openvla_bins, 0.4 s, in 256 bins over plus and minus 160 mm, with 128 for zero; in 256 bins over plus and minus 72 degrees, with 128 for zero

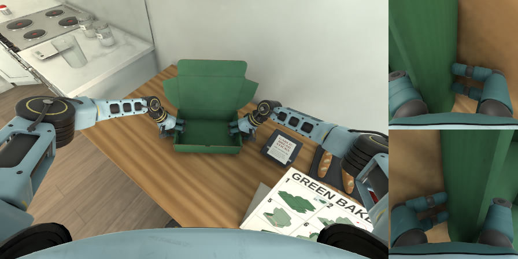R 190 29 751, -42 48 77, -90 -27 -33, 8, tips 19 -15 108, 19 9 107, -19 9 106, -19 -14 107. L -80 19 758, 43 51 74, -90 20 38, 7, tips 19 4 105, 19 -19 109, -19 -19 108, -19 4 105. Base. Head 0 56. Camera 643, 0 -56 -83

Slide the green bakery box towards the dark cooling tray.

128 129 129 128 128 128 0 128 128 128 128 128 128 128 128 128 128 128 128 128 131 132 128 128 128 0 128 130 130 128 129 126 128 128 128 128 128 128 128 128 128 128 128
